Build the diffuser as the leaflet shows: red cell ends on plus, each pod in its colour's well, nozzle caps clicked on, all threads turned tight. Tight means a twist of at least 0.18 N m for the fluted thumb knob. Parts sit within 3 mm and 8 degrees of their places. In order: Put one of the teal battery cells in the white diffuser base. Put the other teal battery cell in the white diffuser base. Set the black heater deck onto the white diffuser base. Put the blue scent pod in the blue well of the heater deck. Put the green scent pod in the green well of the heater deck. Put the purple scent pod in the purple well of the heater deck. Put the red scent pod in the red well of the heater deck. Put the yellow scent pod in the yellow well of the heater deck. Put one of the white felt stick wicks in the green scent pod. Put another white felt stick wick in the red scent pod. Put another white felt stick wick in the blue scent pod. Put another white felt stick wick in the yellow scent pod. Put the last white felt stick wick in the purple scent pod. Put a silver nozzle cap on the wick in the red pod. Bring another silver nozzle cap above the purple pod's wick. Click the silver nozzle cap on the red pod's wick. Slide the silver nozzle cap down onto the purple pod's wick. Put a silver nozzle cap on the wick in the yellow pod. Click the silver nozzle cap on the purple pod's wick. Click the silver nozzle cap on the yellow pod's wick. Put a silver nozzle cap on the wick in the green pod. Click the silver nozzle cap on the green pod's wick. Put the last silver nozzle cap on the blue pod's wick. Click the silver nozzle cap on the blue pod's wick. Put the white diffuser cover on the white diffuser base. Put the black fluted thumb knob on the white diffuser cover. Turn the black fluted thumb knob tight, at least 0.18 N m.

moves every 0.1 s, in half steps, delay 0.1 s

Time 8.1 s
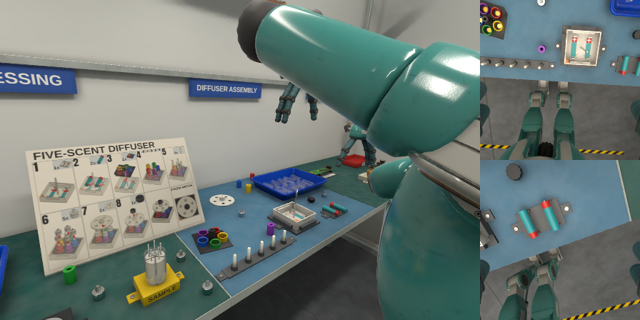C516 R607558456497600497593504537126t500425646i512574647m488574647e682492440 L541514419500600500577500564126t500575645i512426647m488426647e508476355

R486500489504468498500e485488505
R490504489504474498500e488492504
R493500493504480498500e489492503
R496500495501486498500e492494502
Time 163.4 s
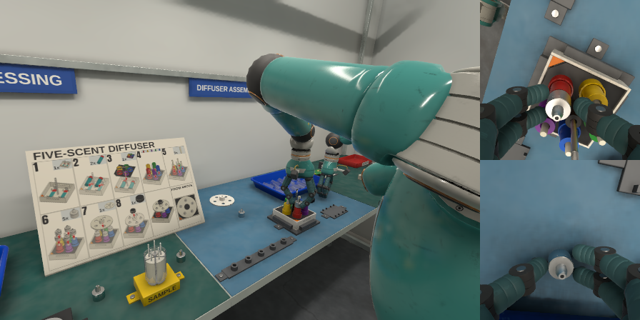C516 R597603488495600495437493423018t500482645i512518646m488518646e655512452 L551584426507600499413506549024t500521645i512481647m488480647e513494369

R500500500t500502501i500498501m500498501
Rt500501500i500499500m500499500
Rt500506498i500496499m500495499
Rt500510495i500492497m500492497
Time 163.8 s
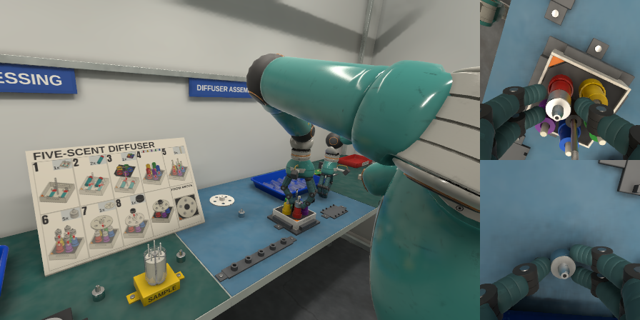C516 R597602488495600495437493423016t500484645i512517646m488517646e655512452 L551584426507600499413506549026t500522645i512480647m488479647e513494369

Rt500511495i500492497m500491497 L500496500
Rt500511496i500491497m500490497 L500478500
Ri500491497 L500464500t500496500i500504500m500504500
L497472501i500505500m500505500
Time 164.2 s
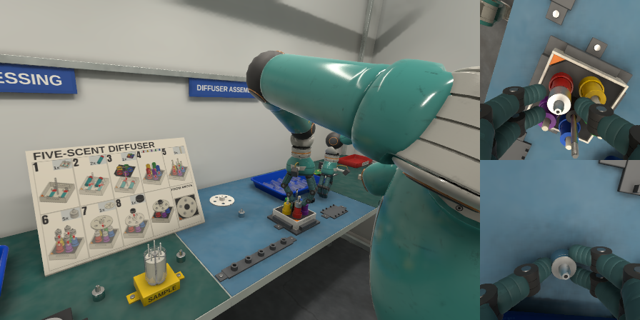C516 R597602488495600495437493423013t500485644i512516646m488516646e655512452 L551580426507600500413506549025t500521645i512480647m488480647e513491368

L497488501t500496500i500505500m500505500
Lt500496500i500505500m500505500
L499500502t500496500i500505500m500505500
L499502502t500496500i500505500m500505500
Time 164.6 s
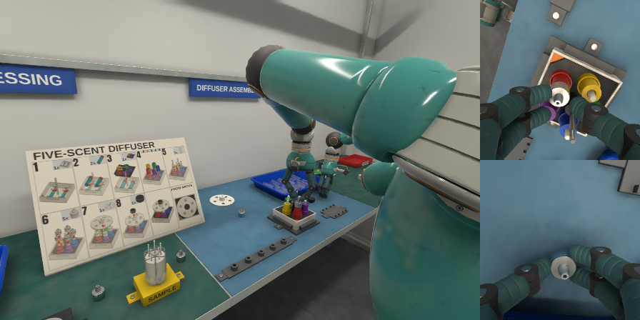C516 R597603488495600495437493423013t500485645i512515646m488516646e655512452 L551578427507600500413506549013t500516645i512486647m488486647e513490368

L500504500t500496500i500504500m500504500
L500506500t500498499i500502499m500502499
L500510500t500494498i500505498m500505498
L500516500t500499500i500501500m500502500
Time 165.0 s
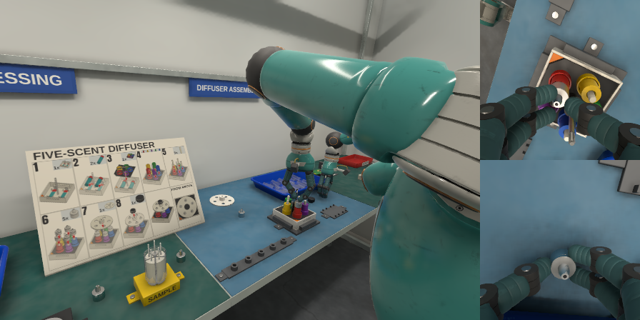C516 R597603488495600495437493423013t500485645i512515646m488516646e655512452 L551580427507600499413506549005t500512644i512490646m488490646e513491368

L501524498t500496499i500504499m500504499
L501526498t500493497i500506498m500506498
L497532498t500494497i500504499m500504498
L497532498t500495498i500502500m500503499
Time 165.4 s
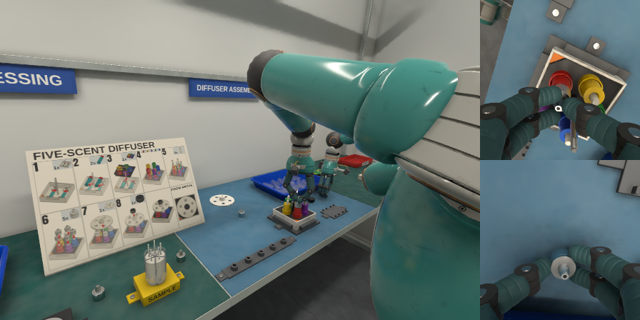C516 R598602487495600495437493423013t500485645i512515646m488516646e655512452 L551581427507600500413506549000t500509643i512495643m488495644e513493368

Lt500495498i500502500m500502500
L500512496t500494498i500502501m500502500
L500500496t500494498
L499498497
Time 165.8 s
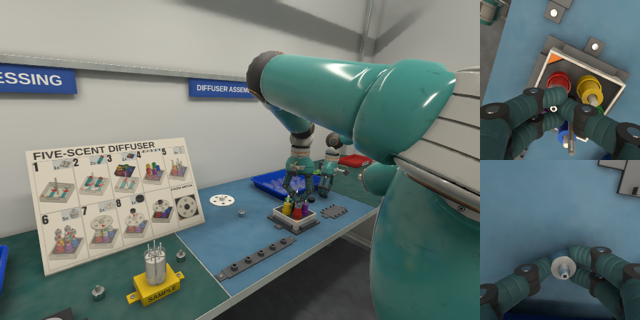C516 R598603487495600495437493423013t500485645i512516646m488515646e655512452 L551582427507600500413506549000t500506642i512498643m488498643e513493368

Lt500496499
Lt500498500i500500501m500500501
Lt500499500i500499501m500499501
R498496499 Lt500501500i500498501m500498501
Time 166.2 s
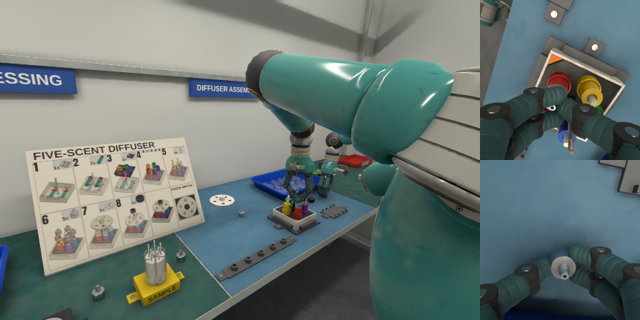C516 R597602488495600495437493423013t500485645i512515646m488516646e655512452 L551581427507600500413506549000t500506643i512497644m488497644e513492368

R493476489500498500500 Lt500504501i500494502m500495502
R482454475500494500500 Lt500510502i500488503m500488503
R467444454500482500500 Lt500513502i500483503m500484503
R454446434500468500500 L501504498498500499500t500512501i500484502m500484502
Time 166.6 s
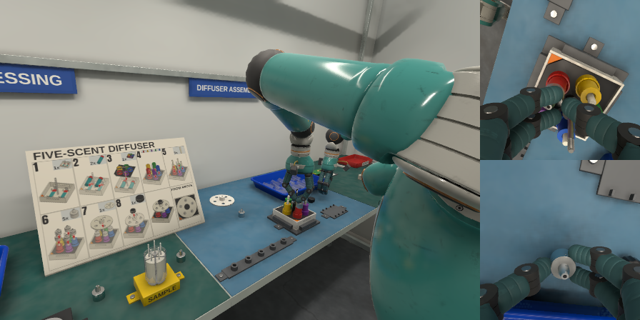C516 R593594482495600495442493419013t500485645i512515646m488516646e656507452 L551581427506600500413506549007t500515645i512491645m488491645e513492368

R447454425500462500500 Lt500507501i500485502m500485502
R443462421498460499500 Li500488501m500488501
R441468420499460497500 Li500491501m500490501
R441472417500458500500 L501500498
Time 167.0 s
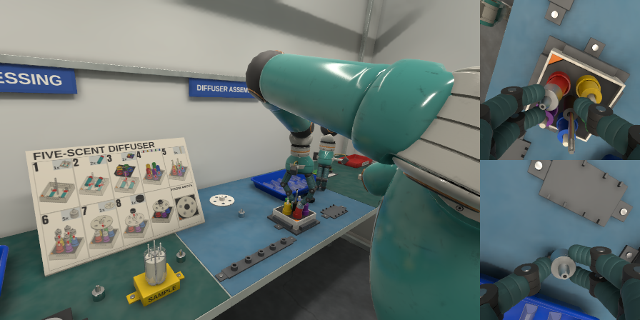C516 R581585464498600494469494405013t500485645i512515646m488516646e651503452 L551581427507600499413507549029t500522646i512476646m488476646e513493368

R441476417500458500500e451488503 L500482500i500502501m500501501
R441480417498458499500e442488502 L494464499t500502500i500503500m500503500
R441484417498458499500 L472462485500502500500
R441488417498460499500 L448468470500504500500
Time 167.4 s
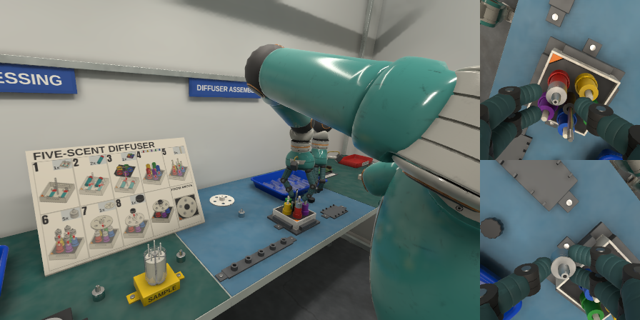C516 R570581448500600494496494400013t500485645i512515646m488516646e643501453 L550576426507600499413506550029t500522646i512476647m488476647e512490367

R447494425500470500500 L425484458500508500500i500501500
R458502442500480500500 L410502452497510501500
R476504467 L405514449497512501500
L408518448499512502500e443498444
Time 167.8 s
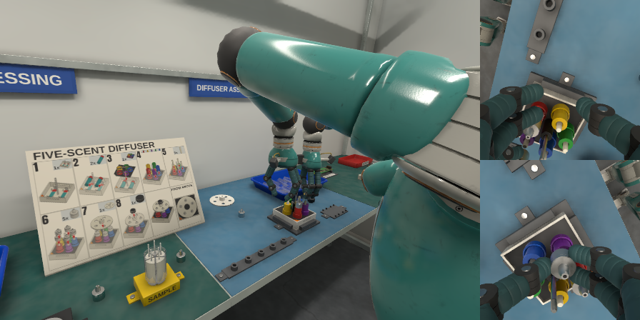C516 R559580433501600494517494402013t500485645i512515646m488516646e629502452 L530574415506600498417506556030t500523646i512477647m488477647e497486355

L408522448499510502500e447500444
L409522449500510500500e452506445
R500502500 L408526451498512499500
L407524452499512502500
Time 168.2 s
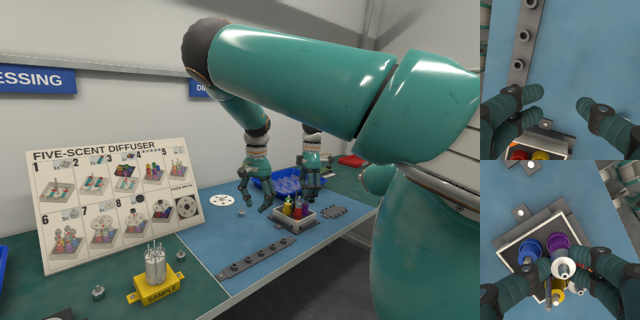C516 R559580433501600494517494402013t500485645i512515646m488516646e629501451 L509579404506600498422506563030t500524646i512477647m488477647e485487342

Ri500492498m500490496 L409530449499510502500
L409528449500510500500
L411528450500512500500
L408528451499512502500
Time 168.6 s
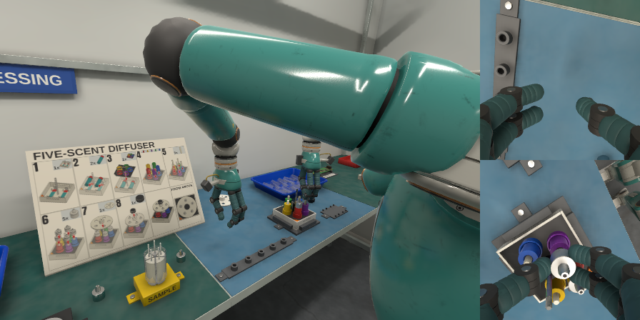C516 R559580433501600494517494402013t500485645i512515646m488515646e629502451 L489585392505600497428506569030t500524646i512477647m488477647e477491329

L408530451499510502500
L412530453499510502500
L423526457501508503500e487514468
L437522466502506501500e491510476
